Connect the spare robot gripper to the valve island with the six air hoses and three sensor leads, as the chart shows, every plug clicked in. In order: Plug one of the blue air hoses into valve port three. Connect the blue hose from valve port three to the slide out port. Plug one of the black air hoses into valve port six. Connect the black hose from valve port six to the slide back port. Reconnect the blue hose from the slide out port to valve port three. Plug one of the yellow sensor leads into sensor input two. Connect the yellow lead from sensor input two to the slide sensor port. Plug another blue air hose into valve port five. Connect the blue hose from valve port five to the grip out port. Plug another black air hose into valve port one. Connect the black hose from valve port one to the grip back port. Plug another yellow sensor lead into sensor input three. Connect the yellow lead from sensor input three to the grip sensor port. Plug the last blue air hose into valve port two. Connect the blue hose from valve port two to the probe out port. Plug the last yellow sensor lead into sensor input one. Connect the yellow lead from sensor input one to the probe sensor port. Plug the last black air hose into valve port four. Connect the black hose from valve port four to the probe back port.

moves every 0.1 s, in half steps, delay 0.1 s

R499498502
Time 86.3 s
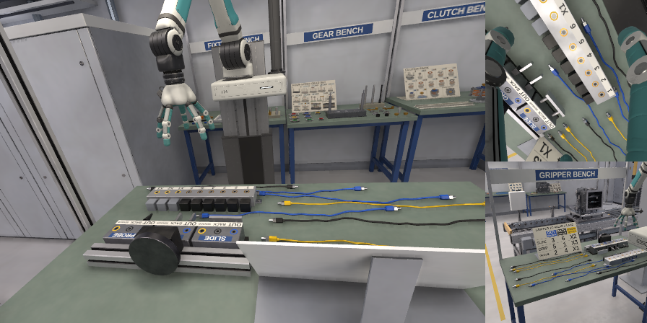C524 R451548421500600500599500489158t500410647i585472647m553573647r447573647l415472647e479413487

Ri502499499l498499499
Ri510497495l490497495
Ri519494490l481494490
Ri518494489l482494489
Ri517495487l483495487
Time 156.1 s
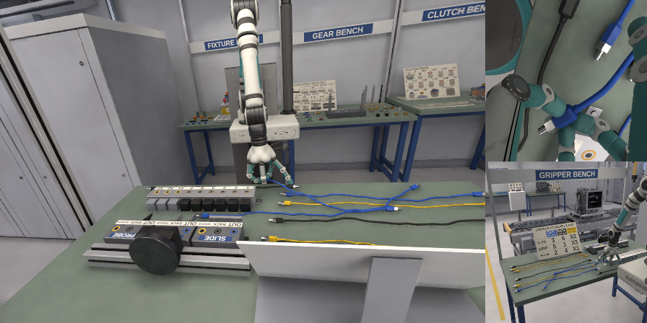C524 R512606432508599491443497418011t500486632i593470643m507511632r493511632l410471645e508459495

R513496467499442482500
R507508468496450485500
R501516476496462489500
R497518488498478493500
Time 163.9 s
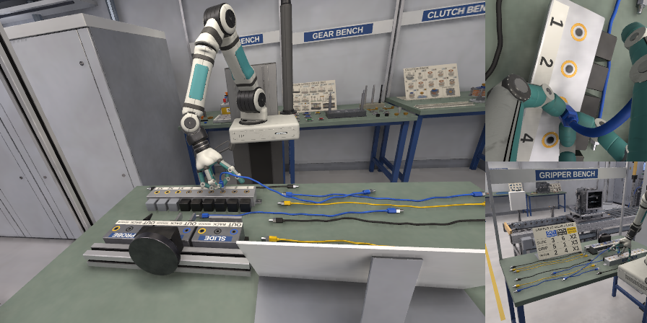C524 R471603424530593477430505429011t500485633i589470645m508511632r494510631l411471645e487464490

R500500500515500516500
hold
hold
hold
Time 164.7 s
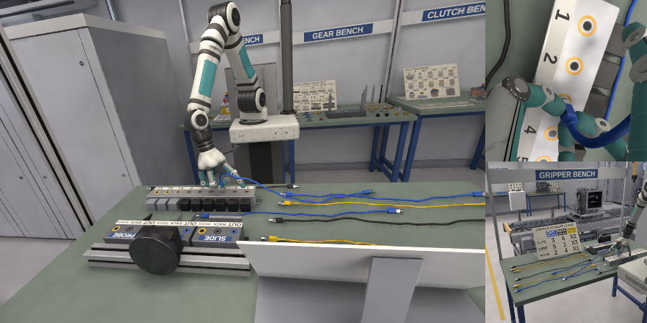C524 R471603424519597485429503429010t500486633i590470645m508511632r494510631l410471645e490463490

R499508504i499501500m488484484r510486486l501500500
R499512504
R499514504
R500512503
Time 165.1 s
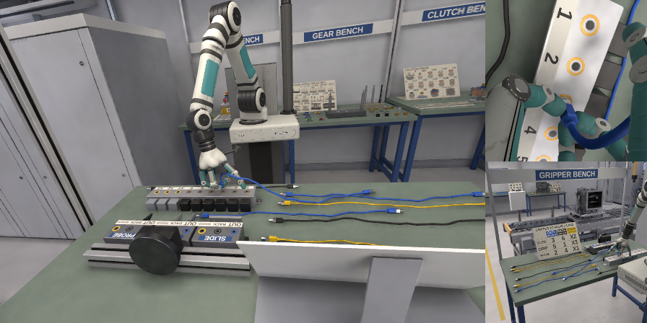C524 R471605424517597485430501429010t500486633i589471645m508511632r494510631l411471645e490464489

R499514504
R499514504
R499514504
R500514503
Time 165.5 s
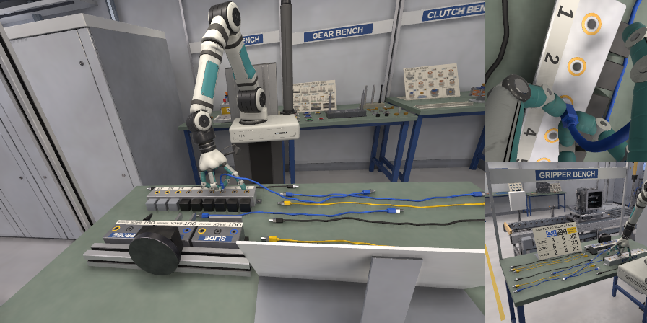C524 R471605424517597485430501429010t500486632i589471645m508511632r494510631l411471645e490464489

hold
hold
R500512503
R499512504
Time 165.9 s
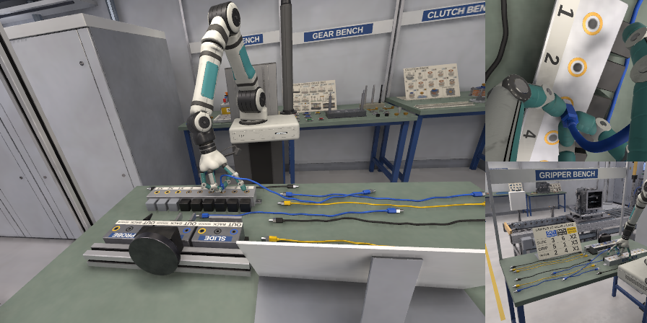C524 R471606424518597485430501429010t500486632i589471645m508511632r494510631l411471645e489464488

hold
hold
R500510503t500518484i502499499m489486486r508488488l497499499
R500506503t500511491i510497495m493491492r504493494l488496494
R499498504t500499498i518494489m501501498r497503500l481494489
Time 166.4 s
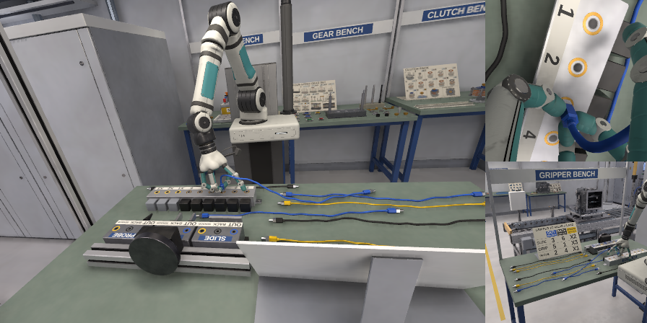C524 R471606424517597485430501429010t500486632i590471644m508511632r494510631l409470644e489464488

R498490506t500499500i516495489m501502500r497503502l484495489
R496472512t500495500i515495489m503504500r494507502l488496491
R495456524502502501500t500496501i512496489r497503502l496499496
R491446541504500505500t500495500i510497490m504505500r497504500l493498494
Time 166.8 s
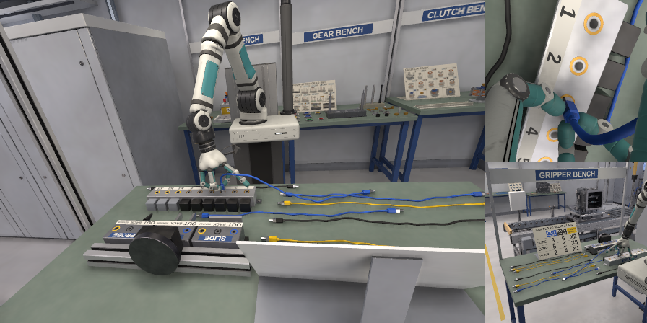C524 R470602426517597485430502429019t500483632i610464631m510515633r490514632l392465634e491462493

R492440554505500506500t500494500i507498493m505506500r496505500l496499496
R491444561505500506500t500491500m505507500r494508500
R491454558507500508500t500490500i502499498m506507500r494509500l496499496
R492468547505500506500t500492501i498501502m504506501r495508501l498499498
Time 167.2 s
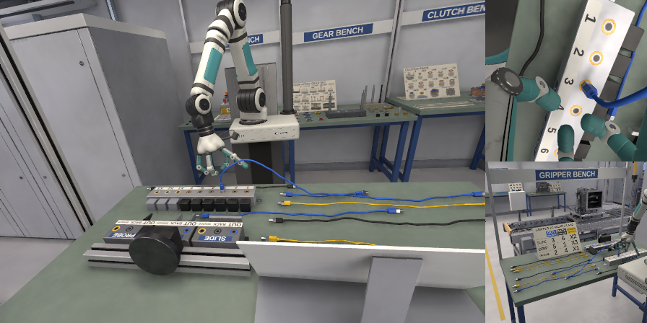C524 R468591437513598488430500429036t500474632i618462624m515521632r485520632l391465633e499457508

R495480529i496501505m503504501
R498490516502500501500l498499498
Ri497501503l496499496
hold
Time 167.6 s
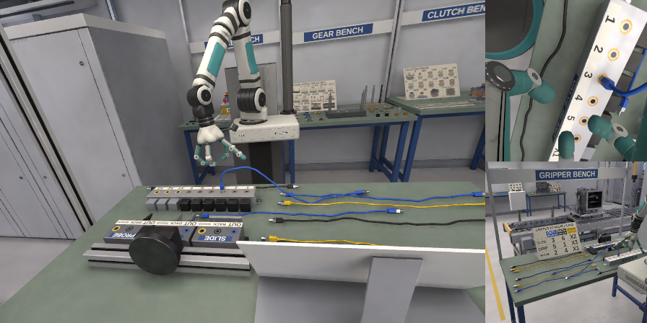C524 R468587443510599490430500429048t500468633i614463628m519526633r481526633l391464633e502456512

hold
hold
hold
R498500499
hold
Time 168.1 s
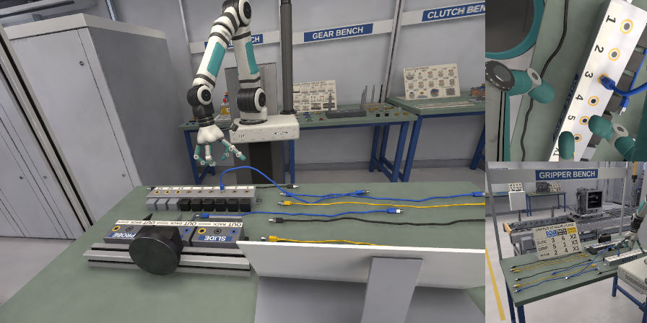C524 R468587443510599490430500429049t500468633i613463629m519526633r481526633l391465632e501456512

hold
R499498502
hold
R500498500500498500500t500501499m499499499r500499499
R510492500499490502500t500502499i499500501r501498499l497499497
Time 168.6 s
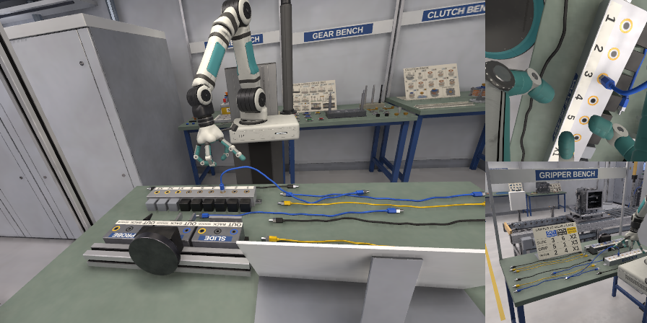C524 R468587443510599490430500429048t500468633i613463629m519526633r481526633l391465632e501456512

R522484497498478503500t500501500i501500500r500499500
R544468495496460505500t500501499i500500501m499499499r501499499
R562458491497444508500t500504498i496501504m497496498r503496498l499500499
R576452490497430508500t500501500i499500500m499498500r501498500l497499497
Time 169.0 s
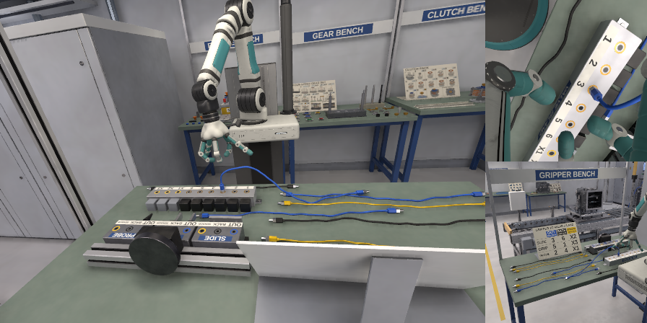C524 R476581441509599491452496412044t500470632i612464630m517524632r482524632l391465633e506455518

R582456487497424508500m499499500r501499500
R586472485495422506500t500504498i499501501m497496498r503496498l499499499
R588492484495420506500t500500501i503499497m500500501r500500501l496499496
R592510482495420506500t500500501i502499498
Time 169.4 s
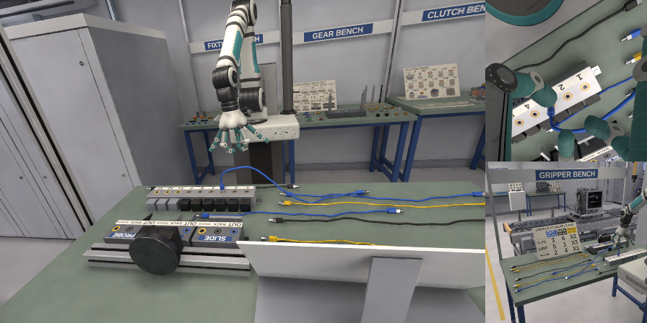C524 R495575438507599492509492401037t500473631i608465633m515521631r485521631l391465633e509455524

R592520482496420505500t500499501i504499496r499501501l496499496
R592524482496420505500m500500501
R590526480496422505500i504499496
R592526482496422505500t500501500
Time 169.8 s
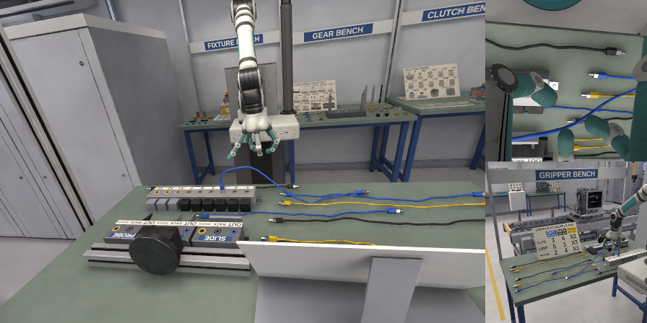C524 R515580433506600494564492423040t500472632i609465633m516523633r484522632l391465632e508455518

R590526480496420505500r501499500
R591526479498420503500t500502499i503499497m499498498l497499497
R593526480499420504500t500501500i504499496m499499499
R592526482499420504500t500501500m499498499
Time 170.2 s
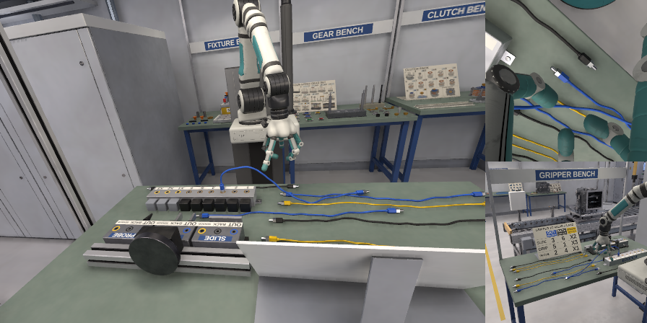C524 R535586429504600496596495473037t500474632i609465633m515521632r484521632l391465633e513457506

R590526480498422503500t500503499i502499498m498497499r501498499l499499499
R590524480499422502500t500500501i504498496m500500501r500499500l497499497
R590524483499420502500t500502499i503499498m499499499r501498499l498499498
R590524483499420502500t500499501i504499496m501501501r500500501l496499496
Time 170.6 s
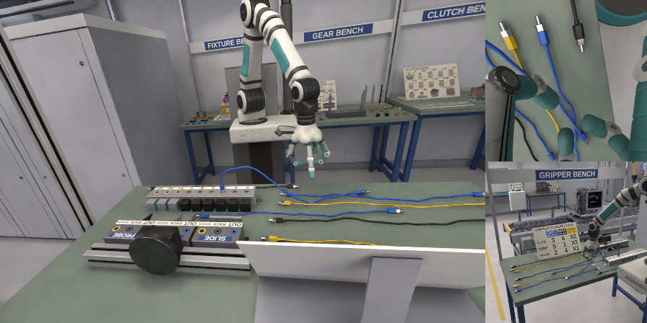C524 R555591425503600497595498532034t500475632i610464632m514520632r485520632l391464632e521460495

R590526480499422502500t500500501m500500501
R590526480499422502500r500500501
R590524483500420503500l497499497
R590522483500420503500l496499496
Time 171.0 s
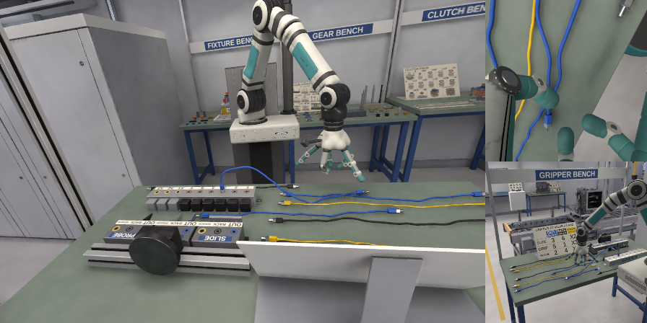C524 R575597420501600499560500580034t500475633i612464629m515520633r485520633l390465632e532467485

R589524482500422500500r501500500
R582522484500428500500
R572518484500436500500
R553512490500452500500l496498496
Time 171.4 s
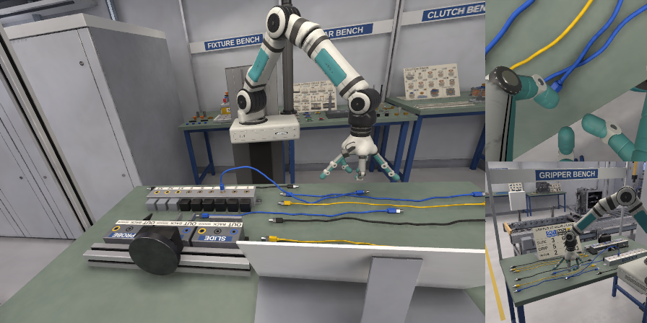C524 R593602416499600500510500599034t500475633i613464629m515520633r486520633l390465632e543475479

R534508495500470500500
R514502498500486497500l497499497
Rl500500499
hold
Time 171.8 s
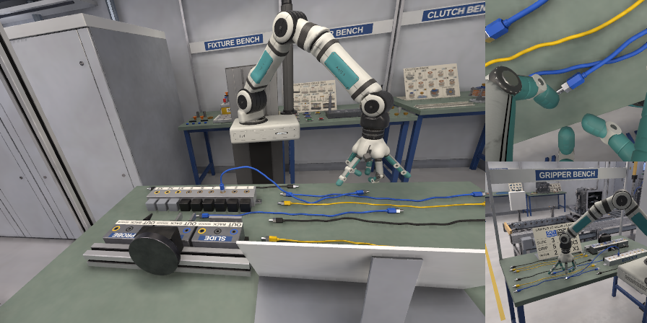C524 R598603415500600500496500600034t500475633i613464629m515520633r486520633l388464630e546478477

R498498503l498499498
hold
hold
Rl499500499
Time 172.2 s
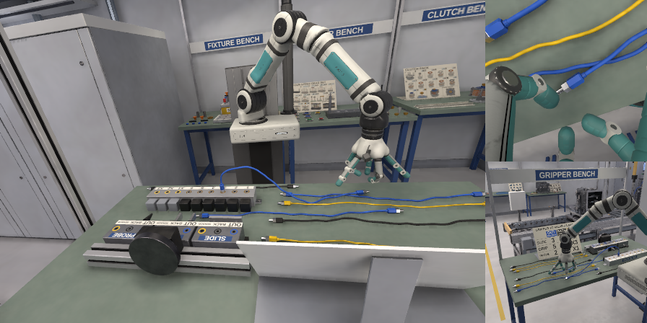C524 R598604415500600500496500600034t500475633i613464629m515520633r486520633l386463628e546477477

R498496503
hold
hold
hold
R489518502500498500500
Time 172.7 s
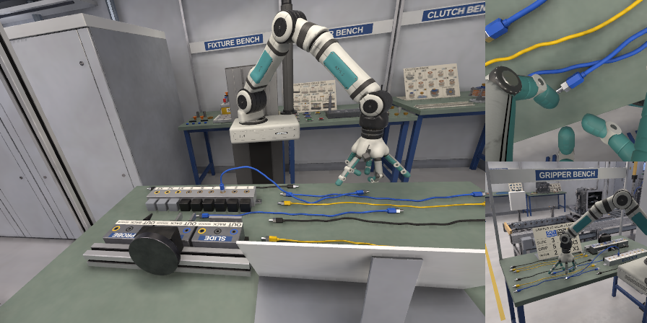C524 R598603415500600500496500600034t500475633i613464629m515520633r486520633l387463629e546477477

R480540500t500503498i499500501m498498499r501498499l502500501
R477554500500496500500t500502500i500499500m499499500r501499500l500499500
R479556502t500501499i500499500m499499499l499500500
R485546504500498500500t500503498i497501503m498497498r502497498l502501502
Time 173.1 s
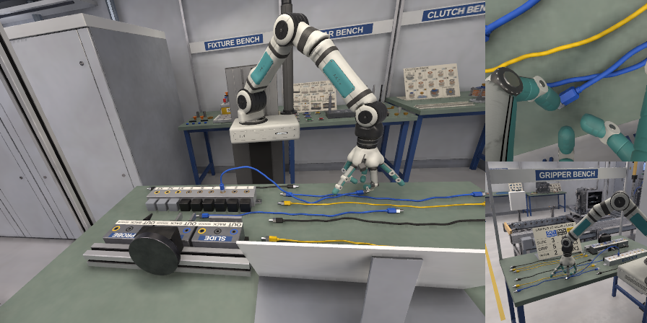C524 R594614415500600500494500600031t500477632i613463629m514519632r486519632l387463629e547481473

R493532502t500499500i500501500m501500500r500499500l500501500
R499520502t500502499i499501501m499498499r501498499l501500501
R499512502t500505498i496502504m497496498r502496498l506502505
R499504502t500507496i494502505m496495496r504495496l506502505
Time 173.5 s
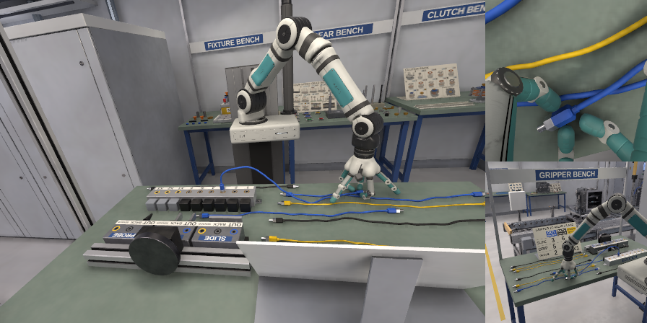C524 R593620415500600500493500600025t500480630i611464631m512517631r488517631l390464631e549484471

Rt500498503i502499498m501501502r500501502l498499498
Rt500496504m502503503
Rt500498503m501502503r499502503
Rt500502503m498497501r502497501
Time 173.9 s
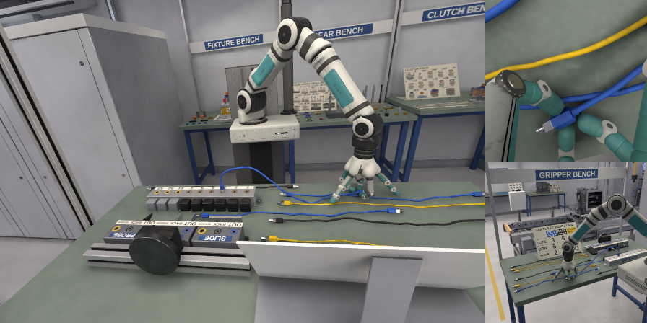C524 R593620415500600500493500600024t500482630i612463629m512517632r488517633l388463630e549484471

R499500502r503496500l499500499
Rt500503502m497496500r503495500
Rt500503502m497496500r503495500
Rt500499501m497496500r500499499
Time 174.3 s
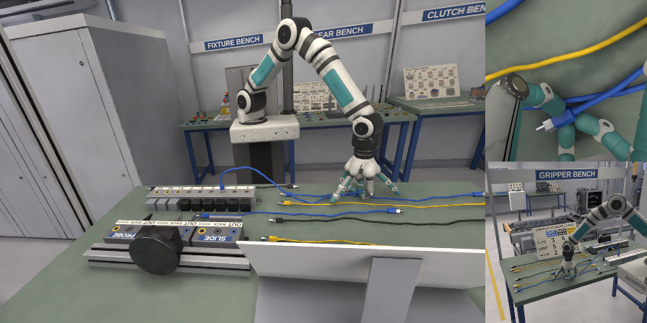C524 R593619415500600500493500600015t500485632i613463629m510513633r491513634l388463629e549484471

Rt500501500i499500500m498498498r502497498
Rt500504498i496501504m497496496r504495496l504501504
Rt500507496i494502505m496494494r505493494l506502505
Rt500508496i494502505m495493495r505493495l506502505
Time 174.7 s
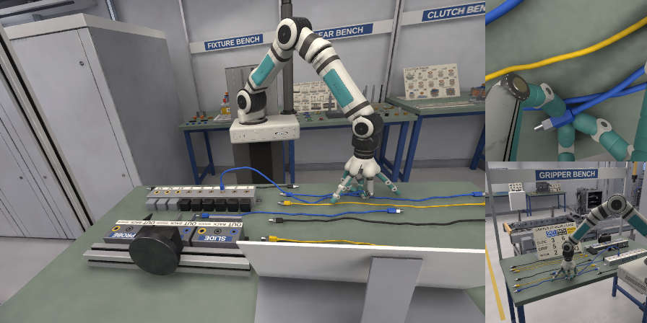C524 R593619415500600500493500600013t500486631i611464631m508512632r492512633l390464632e549484471

Rt500507496i492503506l506502505
R498502503500500500500i492503506m496494495r504493495l506502505
Ri493503506l506502505
Ri493502505l506502504
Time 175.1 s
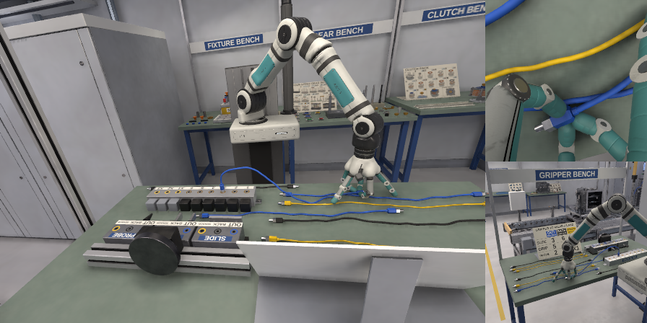C524 R593619415499600499493501600012t500486631i606466635m508512633r492511633l396466637e549484471

hold
hold
Ri494502505l506502504
R499498504
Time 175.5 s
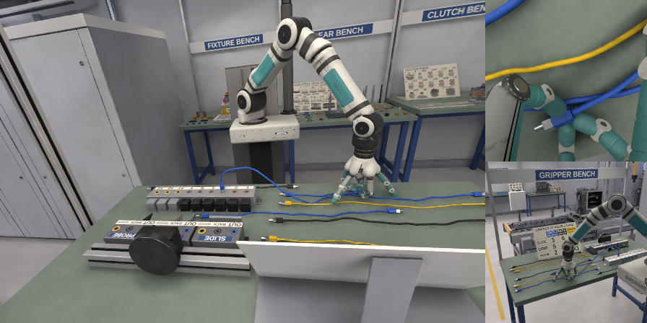C524 R593619415499600499493501600012t500486631i607465634m508512633r492511633l397467637e549484471

R498490506
R500480510501498498500i493502505l506502504
R502468514501496498500l507502504
R505470524501492498500
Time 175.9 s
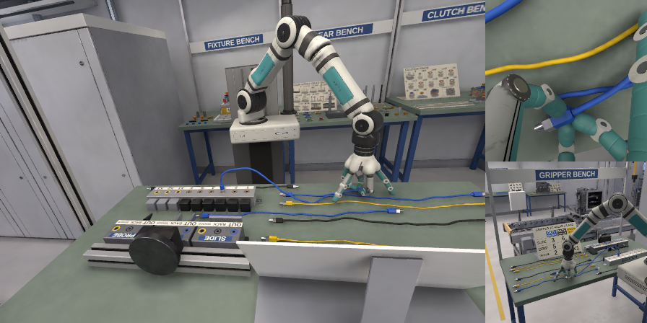C524 R593616416500600500492500600012t500486631i600468640m508512633r492511633l404469642e548481474

R508486536500488500500i497501502l504502502
R511506538500488500500i496501502l504501502
R510522530502490501500
R504528518i497501502l503501501
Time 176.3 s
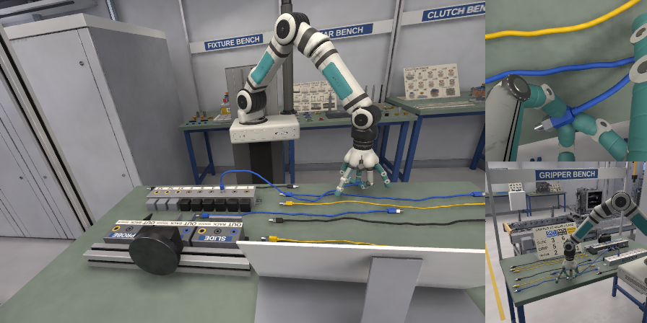C524 R596616423500600500484500599012t500486631i596469642m508512632r492511633l409470644e549480476

R501522508500498500500i496501502
R498514506t500503498i498501501m498497498r502496498l501501501
Rt500501500i500500499m500499500r500499500
Rt500499500i499500500m500501500r500501500l501501501
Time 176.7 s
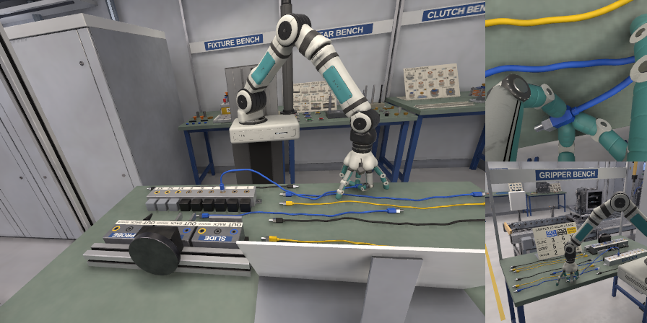C524 R596618424501600499483501599013t500485632i596468642m508512633r492512633l409469644e550480476

Ri500500501m500501499r500501499l500501500
Rt500499499i499501501m501501499r499501499
Rt500499499
Rt500495500i499501501m503504500r496504500l499501500
